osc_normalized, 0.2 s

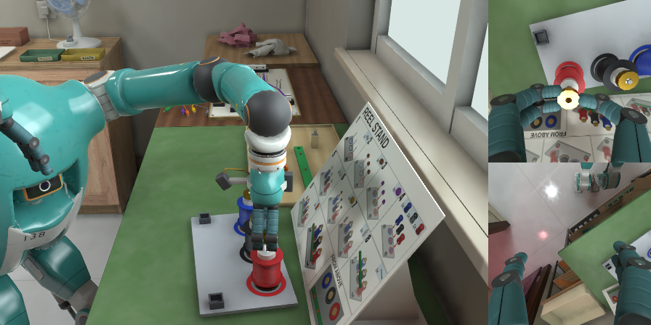R 379 -223 280, 0 0 -100, 0 100 0, 126, tips 0 -75 146, 12 74 147, -12 74 147. L 647 70 107, 0 0 -100, -45 90 0, 21, tips 0 20 129, 12 -18 130, -12 -18 130. Base. Camera 1009 -551 628, -49 74 -46, 84 54 -2

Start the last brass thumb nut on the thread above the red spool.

[0.000, 0.000, 0.000, 0.000, 0.000, 0.000, -1.00, 0.000, 0.000, 0.000, 0.000, 0.000, 0.000, 0.000, 0.000, 0.000, 0.000, 0.003, -0.007, 0.000, 0.000, 0.000, 0.90, 0.000, 0.000, 0.000, 0.000, 0.000, 0.000, 0.000, 0.000, 0.000, 0.000, 0.000, 0.000]
